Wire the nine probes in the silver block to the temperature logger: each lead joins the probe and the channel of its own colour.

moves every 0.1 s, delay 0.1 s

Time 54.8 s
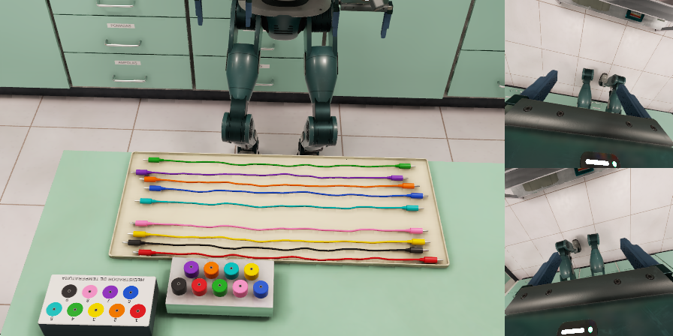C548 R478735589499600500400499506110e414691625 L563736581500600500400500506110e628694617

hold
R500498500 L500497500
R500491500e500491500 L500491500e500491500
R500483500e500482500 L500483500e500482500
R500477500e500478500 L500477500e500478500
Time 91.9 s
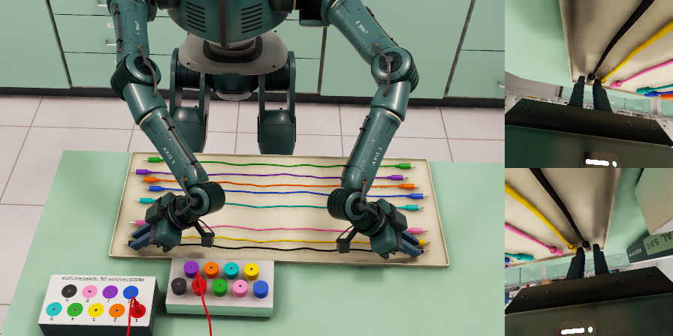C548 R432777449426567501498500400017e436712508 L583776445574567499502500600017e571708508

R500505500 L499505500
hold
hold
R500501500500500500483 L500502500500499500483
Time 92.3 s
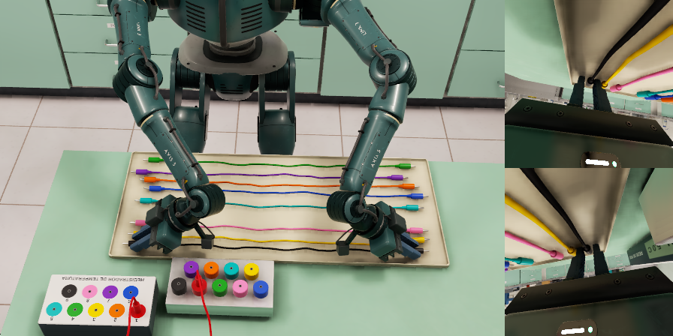C548 R432778449426567501498500400017e437713508 L583778445574567498502500600017e570710508

hold
hold
hold
hold
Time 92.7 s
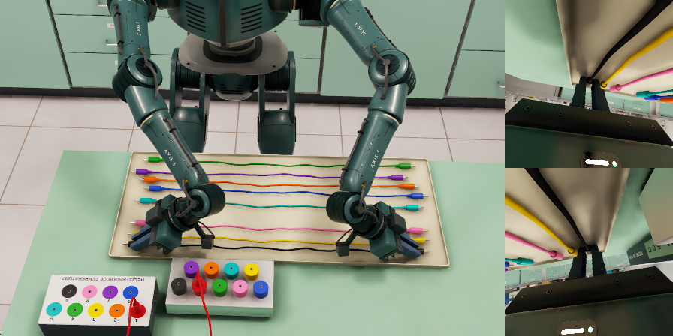C548 R432778449426567501498500400012e436713508 L583778445574567499501500600012e569710508

hold
R503490500500500497500 L497490500500500503500
R506477500499500494500 L493477500499500506500
R506462498496501490500 L488463499497499510500
R505456497495502487500 L482458498496499513500
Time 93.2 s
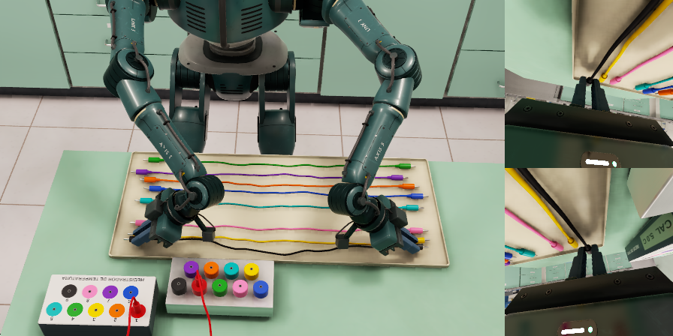C548 R434772449430571500499498400012e433708507 L581771445570571498501502600012e572706509

R500458495494502484500 L477459497495498515500e512473508
R495463494494503483500e464467504 L473463495494497517500
R492466493494504483500 L472465494494496518500
R493466492494503483500 L472467494494496517500
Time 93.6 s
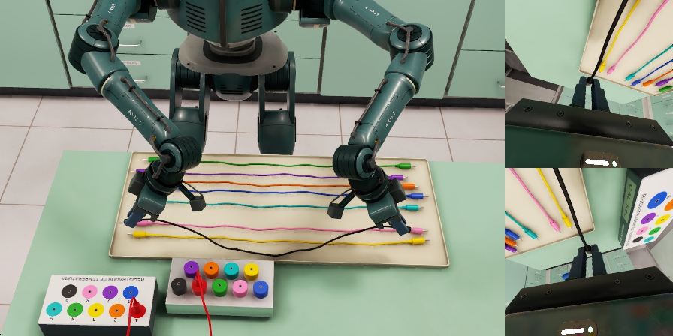C548 R433754447449586495493490401012e418693507 L570753443551586493496510599012e577696512

R492467491493503483500 L472468494494496517500
R491468491493504483500 L471468494494497517500
R490469492494505483500 L470469493494496517500
R488471491494505484500 L469471492494495517500
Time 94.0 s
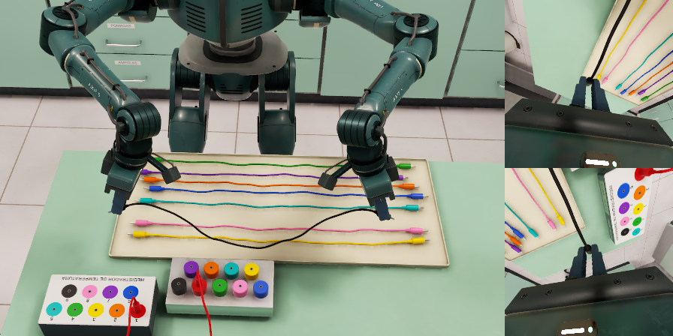C548 R429739443472595487484483403012e403685511 L558739440528595487487517598012e579691513

R484474490493506484500e474492512 L466474491494494516500
R481476490493506484500 L464476490494494516500
R479478490493507484500 L462479489494493516500
R477482490494508485500 L460482488494492516500
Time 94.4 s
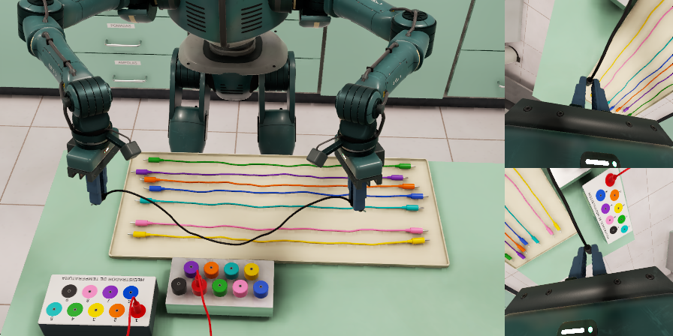C548 R422728439495598479471478407012e392682516 L543727436505598480474521594012e576688512

R474485489494509485500 L458485487494491515500e487497494
R472487489494510485500 L456487486494491515500e486497494
R468490488494510486500 L455489485494490514500
R466492488494511486500 L454492485494489514500
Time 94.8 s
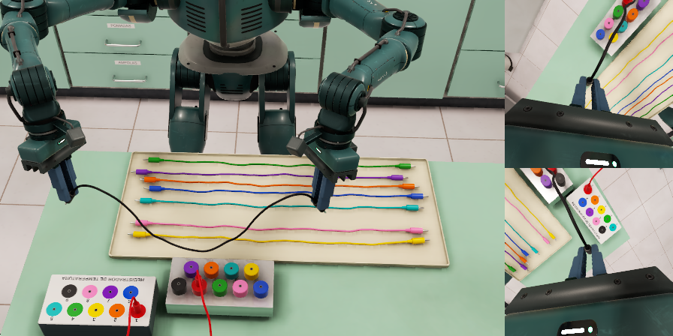C548 R410721435513594469453479414012e382684521 L524721431486595471456521588012e571687509

R464494488495511486500 L452495484494489514500
R464495488495512487500 L452496484495489514500
R465497487495512487500 L452497484495489513500
R468499487495512487500e493506505 L452497484495488513500e476501494
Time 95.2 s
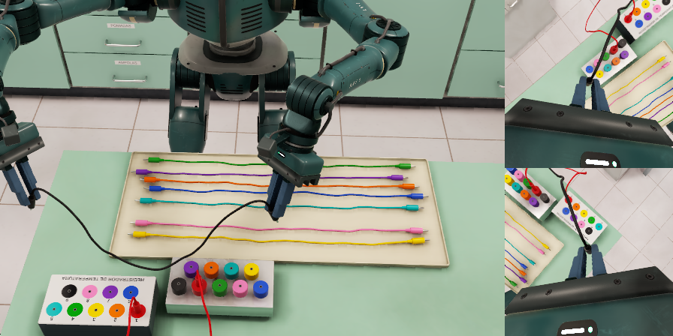C548 R395719429526587459435484426012e376688524 L503718424473588461438516577012e561689505

R475502487495512488500 L451501486495487513500
R484505487496513489500 L451504488495487512500
R502513486497514490500 L452511493496487510500
R519521484497514491500 L455516498497487509500
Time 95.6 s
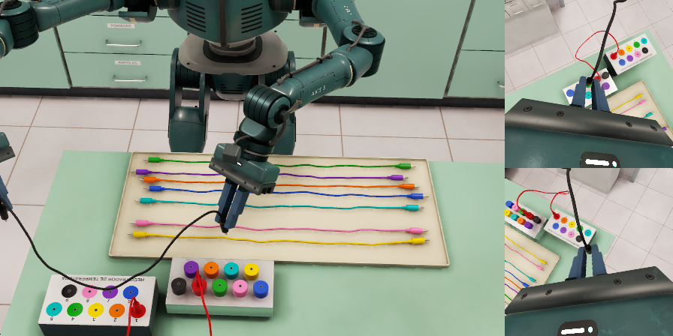C548 R385721424532579448420493441012e374691526 L481719418466579449422507563012e550690502

R533525486498513494500 L461519502498488507500
R539525489499511496500 L468520504499490504500e479504499
R535521491500508497500 L475517504499492503500
R526517494500506498500 L482512503500494502500
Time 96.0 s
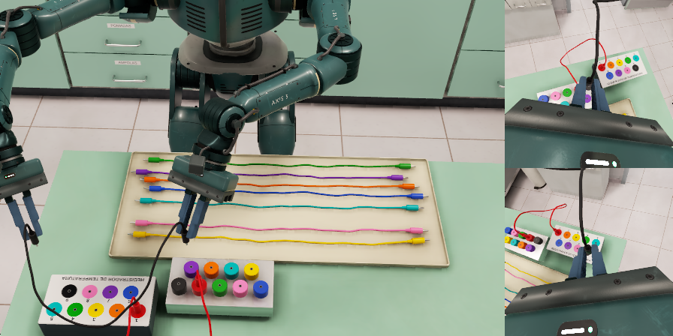C548 R400731418528575440410499456012e373696525 L465728419469575442413502549012e539694501

R514509497500503499500 L490507502500497501500
R504502499
hold
R500500500500500500500
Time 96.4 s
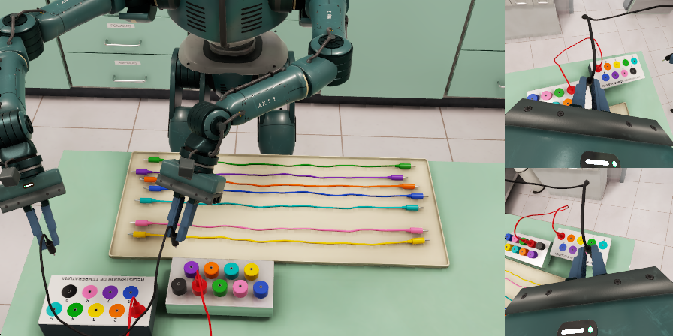C548 R405734416527574439408500460012e375697523 L461730420470574440411500545012e535695501

hold
hold
hold
R501510499 L500510499
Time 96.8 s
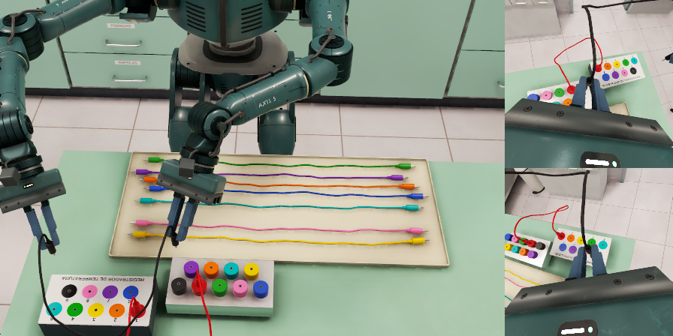C548 R405735416527574439408500460012e375697523 L461730420470574440411500545012e535695501

R502521498499500501500e501506498 L499521498
R502532496e502510498 L498533497500500501500
R502538496e504514496 L498539496
R501542495 L498541495
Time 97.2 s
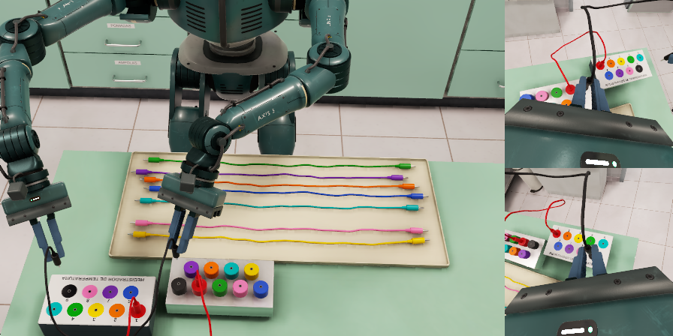C548 R405745415526574438408499460012e376700523 L461741419469574440411499545012e535699501

R501539495500501500500 L497539496
R501529498 L498529497
R500516500 L499517499e496505501
R500507500 L501507500e499500500
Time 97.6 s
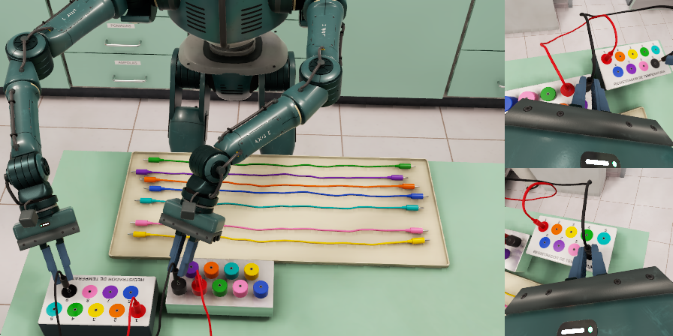C548 R406760414526574438408499461012e379708521 L460756417469574440411499545012e531708501

R500502500 L501501500
hold
hold
hold
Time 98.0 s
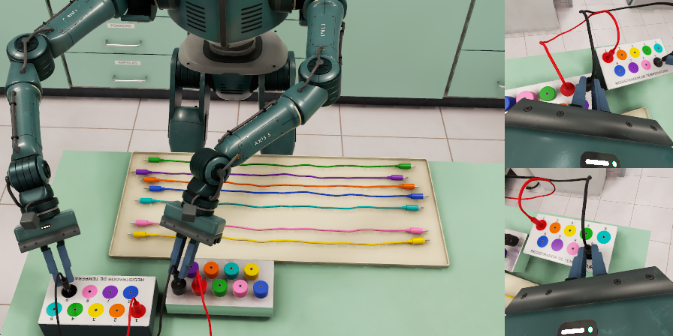C548 R406761414526574438408499461012e379708521 L460757417469574440411499545012e531708501

hold
R500499499
hold
hold
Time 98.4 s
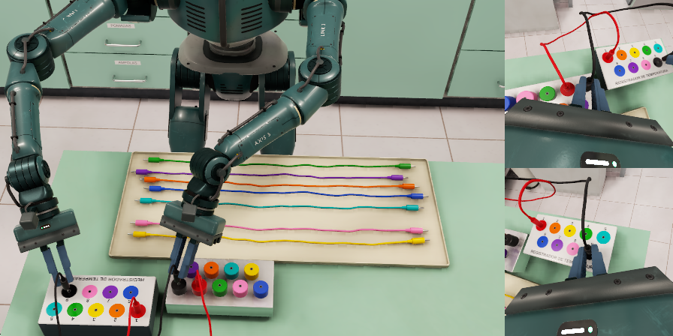C548 R406761414526574438408499461012e379708521 L460757417469574440411499545012e531708501

hold
hold
R501501501
R501502501 L500502500
R500504500 L500504500
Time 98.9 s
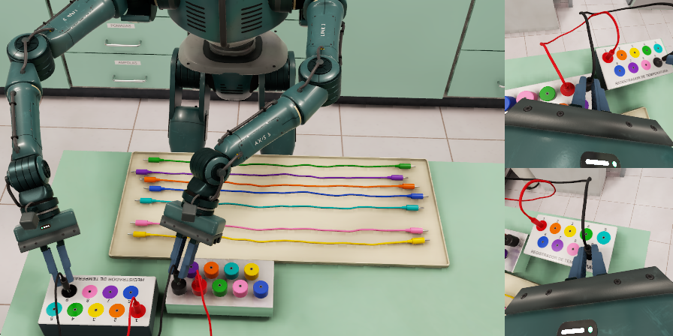C548 R406761414526574438408499460012e379708521 L460757417469574440411499545012e531708501

R500505500 L500505500
R500505500 L500506500
R500504500
hold
